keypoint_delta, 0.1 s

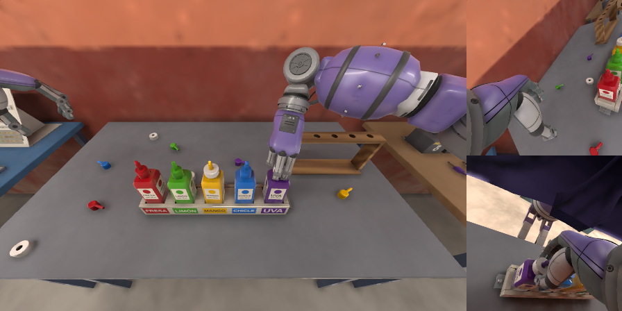R 123 304 260, -1 100 0, -35 0 -94, 37, tips 15 21 124, 24 73 125, 6 72 125, -10 40 66. L -436 201 315, 0 100 0, -50 0 -86, 65, tips 15 -7 125, 21 -86 126, 4 -87 126, -12 -86 121. Base. Head 0 45. Camera 488, 0 71 71, 100 0 0

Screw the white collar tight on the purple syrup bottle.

R500500499503500494502501508t500502500i500496500m500497500r500500499 L500499500499501496503501504i500499500m500499500r500500500 B500500500
